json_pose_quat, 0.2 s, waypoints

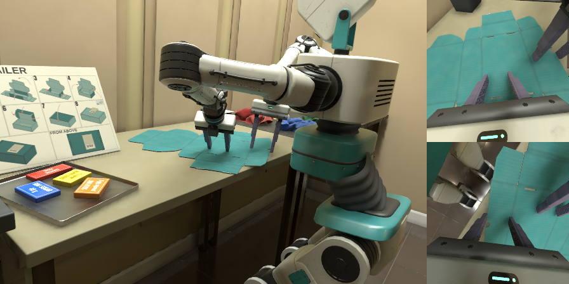R 300 -8 26, 8 4 -100, 88 47 9, 63. L 413 105 20, 31 -58 -75, -88 -47 0, 56. Base. Camera -286 968 334, 62 -74 -26, -75 -66 8
{"right": {"position": [0.300, -0.008, 0.026], "rotation": [0.024, 0.512, 0.858, 0.039], "gripper": 0.063}, "left": {"position": [0.413, 0.105, 0.020], "rotation": [0.181, 0.801, -0.483, 0.304], "gripper": 0.056}, "base": [0.000, 0.000, 0.000]}

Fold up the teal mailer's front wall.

{"right": {"position": [0.312, -0.002, 0.054], "rotation": [0.054, 0.513, 0.852, 0.093], "gripper": 0.061}, "left": {"position": [0.412, 0.107, 0.008], "rotation": [0.175, 0.805, -0.485, 0.293]}}
